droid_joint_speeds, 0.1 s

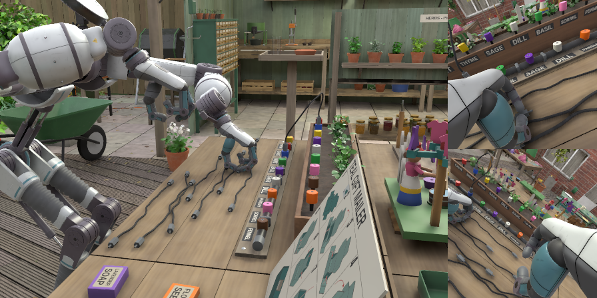R joints 132 86 -81 121 82 -70 28, 642 -420 236, 0 -1 -100, 99 17 0, 10, tips 24 37 133, 26 80 135, 9 55 93. L joints 115 24 -92 103 44 -70 91, 771 -118 2, -1 -22 -98, -100 0 1, 0, tips 25 -42 133, 28 -70 135, 9 -54 92. Torso joints 290. Base. Camera 1034 -1515 499, -21 94 -28, 98 22 -1

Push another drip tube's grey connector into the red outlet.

[0.00, 0.00, 0.00, 0.00, 0.00, 0.00, 0.00, 0.92, 0.000, 0.000, 0.000, 0.000, 0.000, 0.000, 0.000, 0.000, 0.000, 0.01, 0.00, 0.01, 0.01, 0.02, -0.01, -0.01, 1.00, 0.012, -0.051, -0.026, 0.017, 0.042, -0.038, 0.000, -0.011, -0.011, 0.000, 0.000, 0.000, 0.00]
